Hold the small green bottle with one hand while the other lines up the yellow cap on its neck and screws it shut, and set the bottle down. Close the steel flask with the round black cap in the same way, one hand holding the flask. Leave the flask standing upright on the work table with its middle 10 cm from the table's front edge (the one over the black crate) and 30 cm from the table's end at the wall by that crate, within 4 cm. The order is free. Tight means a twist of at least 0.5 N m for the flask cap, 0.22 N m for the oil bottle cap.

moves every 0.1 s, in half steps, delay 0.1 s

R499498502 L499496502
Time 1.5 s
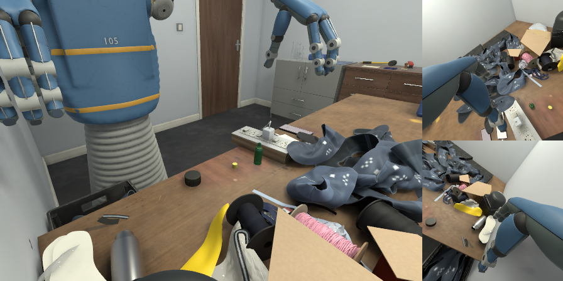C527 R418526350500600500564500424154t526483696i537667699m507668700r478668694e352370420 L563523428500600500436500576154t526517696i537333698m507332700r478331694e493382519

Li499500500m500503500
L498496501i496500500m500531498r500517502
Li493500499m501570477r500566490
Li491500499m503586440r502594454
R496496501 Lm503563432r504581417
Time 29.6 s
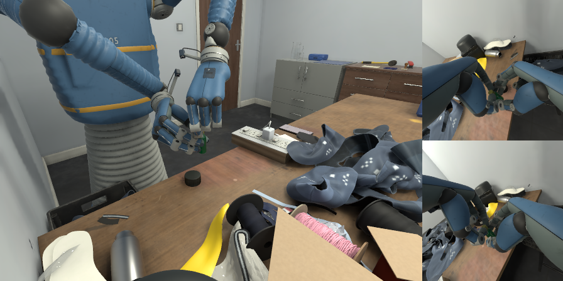C527 R488580409580547463458500409019t527551698i542596700m511595700r481569590e404493394 L491573407501600501520499598001t529446675i533410678m511428602r482432590e517420502

hold
Lt503483493i503516492
Lt501493497i501507497
Lt500501500i500499500
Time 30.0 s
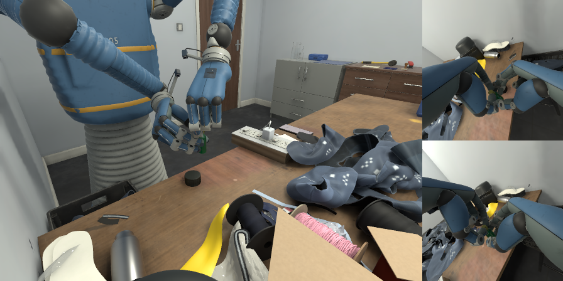C527 R487580409580547463458500409019t527551698i542596700m511595700r481569590e404493394 L491573407500600500521500598001t529446675i533410678m511428602r482432590e518420503

Lt500502500i500498500
L498496501t500503500i500498499
Lt500504500i499497499
Lt501505500i499492500m500501507r500502506
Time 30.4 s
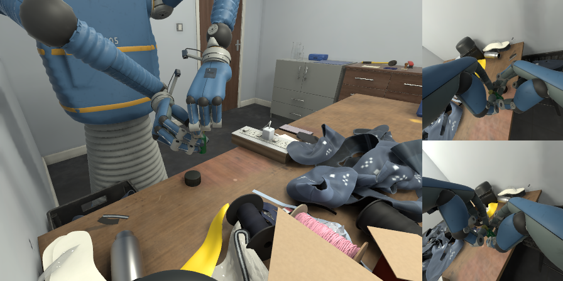C527 R487581409580547463458500409019t527551698i542596700m511595700r481569590e404493394 L491573407500600500520500598005t529448676i533407678m511428602r482432590e518420503

Lt501502500i499492500m500502511r500504510
Lt500499500i499495500m500503512r500504511
Li500499500m500500510r500501509
Lt500498500m500499507r500500506
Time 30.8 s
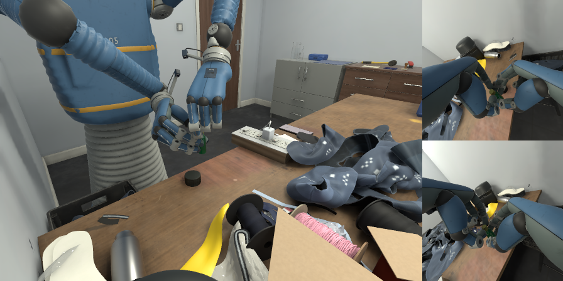C527 R487580408580547463458500409019t527551698i542596700m511595700r481569590e404493394 L491573407500600500520500598010t529451676i532399678m511431613r482436601e518420503

L498480501m500499504
L498458501m499500502r500500502
L498430501
L496414499m500500501r500500501
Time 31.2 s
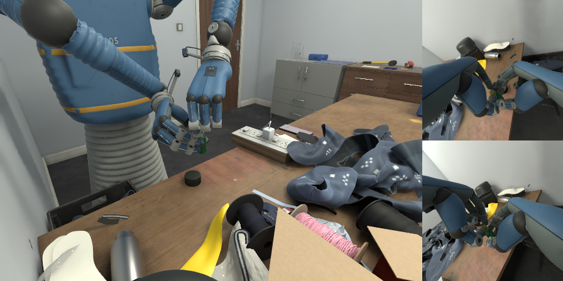C527 R487581408580547463458500409019t527551698i542596700m511595700r481569590e404493394 L491569407500600500520501598009t529450676i532399678m511430619r482436606e516416505

L496428501
hold
L498486501
L498498499502500499500
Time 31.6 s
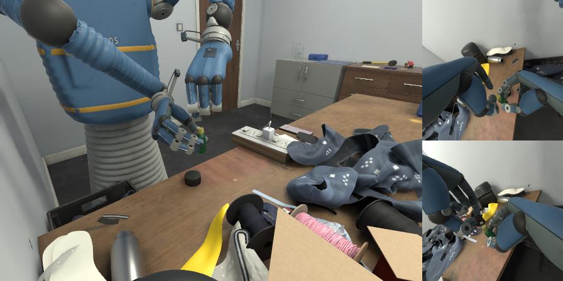C527 R487580409580547463458500409019t527551698i542596700m511595700r481569590e404493394 L491559407500600499520501598009t529450676i532400678m511430619r482436606e513409507

hold
hold
R496496501 Lt500501501i500499502
Lt500507508i499488512m499498508
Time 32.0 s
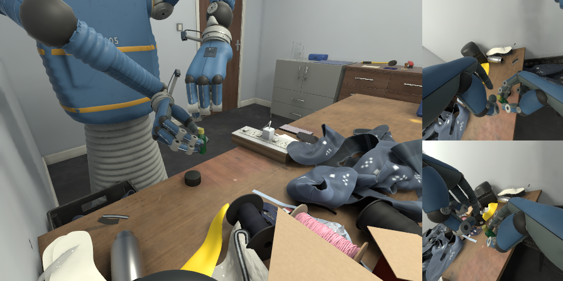C527 R487581408580547463458500409019t527551698i542596700m511595700r481569590e404493394 L491559407500600500520500598009t529450676i532400678m511430619r482436606e512408507

Lt499530521i498466521m498489541
Lt500551522i502447519m496452572
Lt498554512i508453508m499418567
Lt498540500m502423538
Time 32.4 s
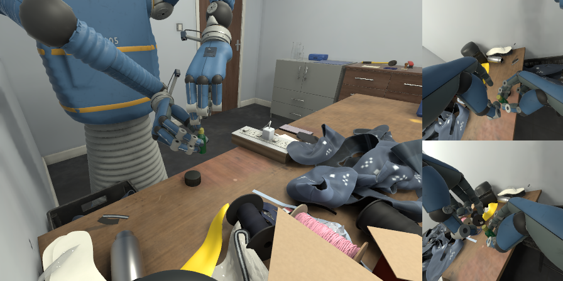C527 R487581409580547463458500409019t527551698i542596700m511595700r481569590e404493394 L491559407500600500520500598084t529489699i532352702m509406679r482436606e512408506

Li508487497m503454508
Lm502476500
hold
Lm500491500
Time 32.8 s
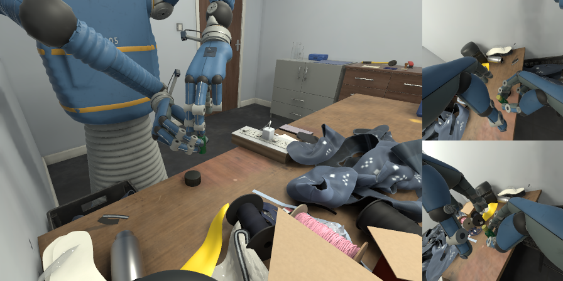C527 R487581409580547463458500409019t527551698i542596700m511595700r481569590e404493394 L491559407500600500520500598154t527517696i541333699m511337700r482436606e512408507

Lt500492502i500511501m500512500
Lt500484502i500512501m500512500
Lt500483501i500513500m500512500
Lt500489500i501511500m500512500
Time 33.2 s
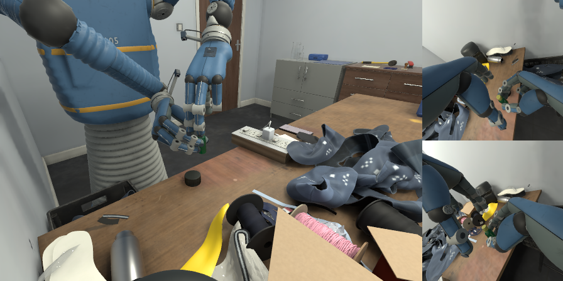C527 R487581409580547463458500409019t527551698i542596700m511595700r481569590e404493394 L491559407500600500520500598141t527510698i541343700m511343700r482436606e512408507

Lt500490499i501512500m500512500
Lt499488500i500512500m500512500
Lt500487500i500512500m500512500
Lt500488500i500512500m500512500
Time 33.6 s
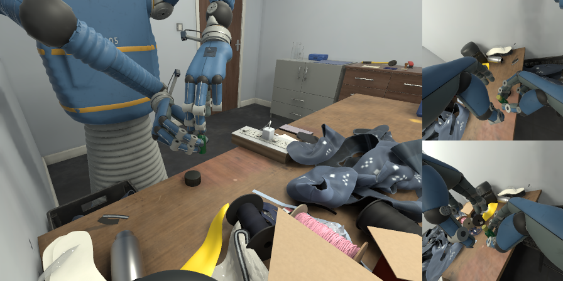C527 R487581409580547463458500409019t527551698i542596700m511595700r481569590e404493394 L491559407500600500520500598107t526491698i542359700m511358700r482436606e512408507

Lt500490500i500512500m500512500
Lt500490500i500512500m500512500
Lt500490500i500512500m500512500
Lt500491500i500512500m501512500
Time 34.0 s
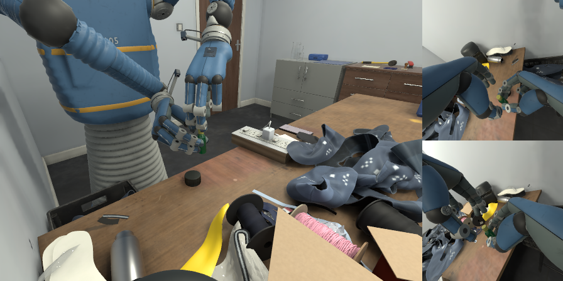C527 R487581409580547463458500409019t527551698i542596700m511595700r481569590e404493394 L491559407500600500520500598079t526478698i542374700m511374700r482436606e512408507

Lt500491500i500512500m501512500
Lt500491500i500512500m500512500
Lt500491500i500512500m500512500
Lt500490500i500511500m500511500
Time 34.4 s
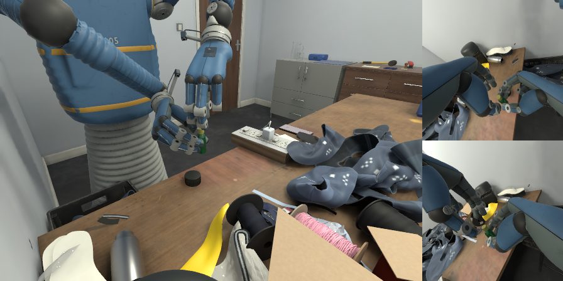C527 R487581409580547463458500409019t527551698i542596700m511595700r481569590e404493394 L491559407500600500520500598056t526469698i542387700m511387700r482436606e512408507

Lt500490500i500506500m500505500
Lt500489500i500503500m500504500
Lt500498499i500503499m500503499
Lt501489497i499507498m500508497r500499496
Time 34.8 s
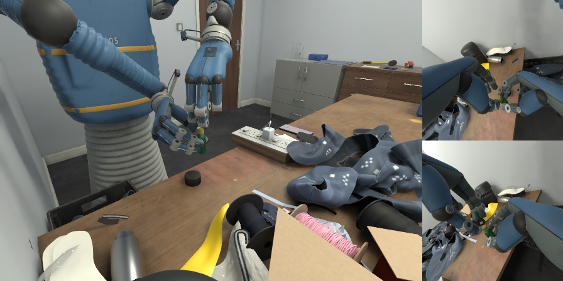C527 R487581409580547463458500409019t527551698i542596700m511595700r481569590e404493394 L491559407500600500520500598032t527455698i542397700m511397700r482436606e512408507

Lt500499500i500501500m500501500r500499500
Lt501489498i499504499m500504499r500500498
Rt503530490i497482494m499486494 Lt501484496i499506498m499506498r500500495
Lt499501500i500499500m500498500r500501501
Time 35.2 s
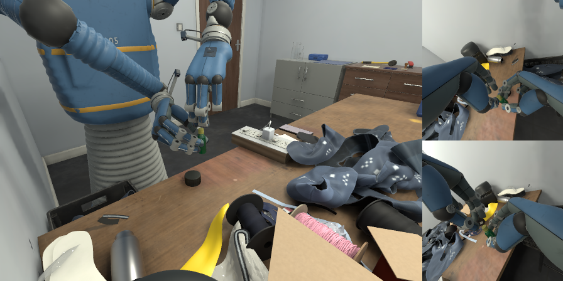C527 R487581409580547463458500409019t527551698i542596700m511595700r481569590e404493394 L491559407500600500520500598020t527448696i541402699m511402698r482435605e512408507

L496496501500476500500t499508503i501494502m500494502
L496496499500436500500r500500505e442470456
L496496499500402500500m500497501
L496496501501386498500r500500501
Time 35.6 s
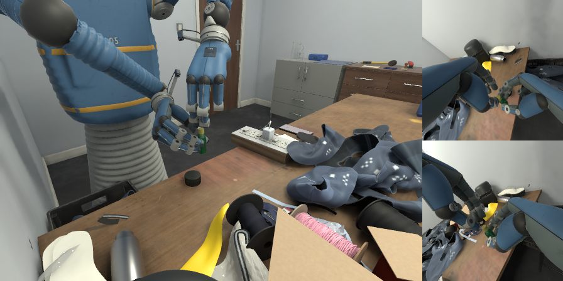C527 R487581409580547463458500409019t527551698i542596700m511595700r481569590e404493394 L491559406499600500507500600027t526452698i542399700m511398699r482436606e509406505

L499498504501388498500e346460396
L499498504503398495500
L501498504503408495500e345486407
L500498500503414495500e381504424
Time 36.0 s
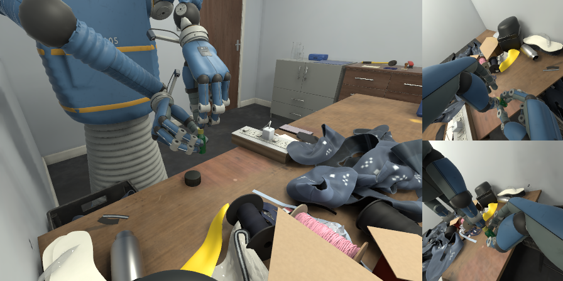C527 R487580408580547463458500409019t527551698i542596700m511595700r481569590e404493394 L491559406498600499444500583029t527453698i542398700m511398699r482436607e487398491

L499496498501412498500e451532445
L497498503503408497500e489550453
L497500505504398499500
L495500505504388499500
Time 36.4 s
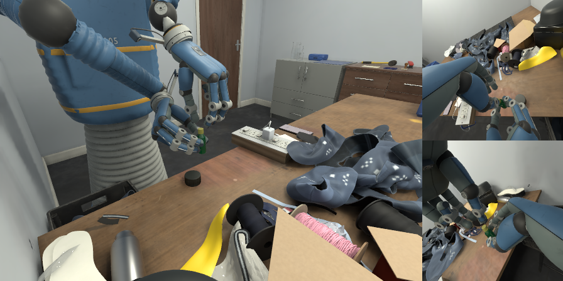C527 R487580408580547463458500409019t527551698i542596700m511595700r481569590e404493394 L492558406500600498409501541029t527453698i542398700m511398699r482436607e474400481

L493506504502398501500
L489516505502434501500
L491522505
L497516503
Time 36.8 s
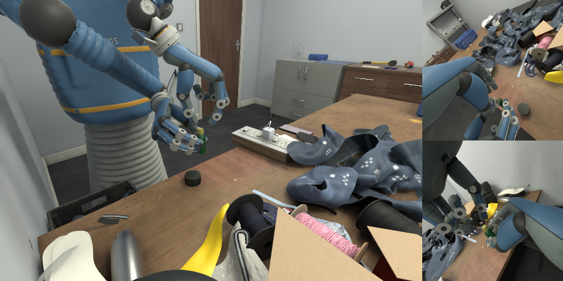C527 R487581408580547463458500409019t527551698i542596700m511595700r481569590e404493394 L491560406500600500402500481029t527453698i542398700m511398699r482436607e472411472

hold
hold
hold
L493508498502500499500
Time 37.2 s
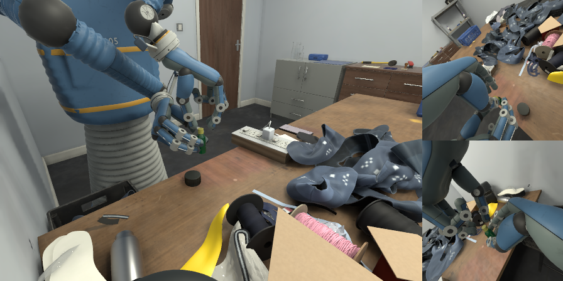C527 R487580408580547463458500409019t527551698i542596700m511595700r481569590e404493394 L491562407500600500402500481029t527453698i542398700m511398699r482436607e472412471

L491518496504500501500e518540482
L491526496e528550482
L496526499e532548487
L498518501500500500500e523536492
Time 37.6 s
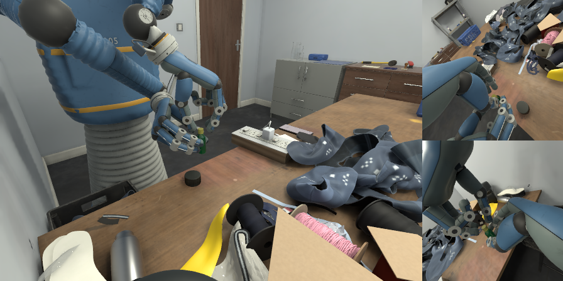C527 R487580408580547463458500409019t527551698i542596700m511595700r481569590e404493394 L490564406500600502402500481029t527453698i542398700m511398699r482436607e473415470

L499508502
hold
Lt501500500
L498500501
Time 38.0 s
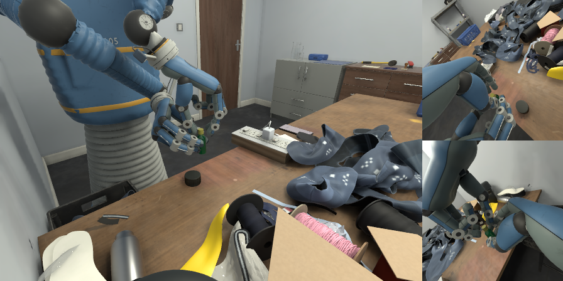C527 R487581408580547463458500409019t527551698i541596700m511595700r481569590e404493394 L490567406500600502402500481028t526452698i542398700m511398699r482436607e476418469

hold
hold
Lt502501500
Lt504480497i496513496m497513495
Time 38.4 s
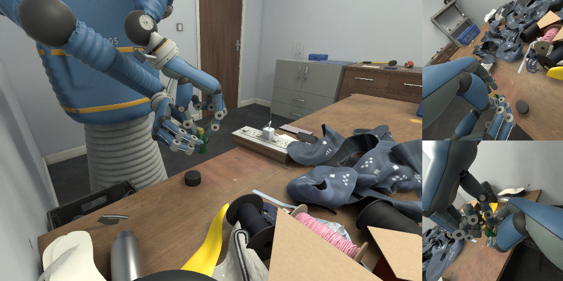C527 R487581408580547463458500409019t527551698i541596700m511595700r481569590e404493394 L490567406500600502402500481028t525451698i542398700m511398699r482436607e476418469

Lt507469489i497513496
Lt507469489i497513496m498513495
Lt505470487i499513495m499512494
Lt502470485i499513495
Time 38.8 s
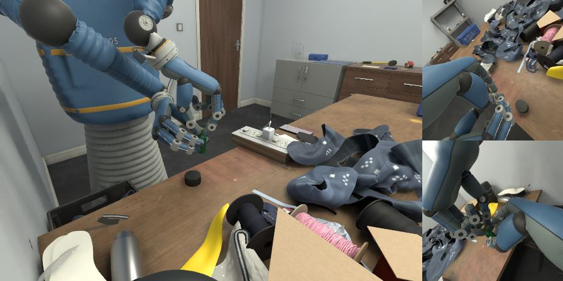C527 R487580408580547463458500409019t527550698i542596700m511595699r481569590e404493394 L490568406500600502402500481001t532435694i539409697m508406696r482436607e475418469

Lt500470485m500512494
Lt499472485i499510496m501512494
Lt498474487i498508497
Lt498476488
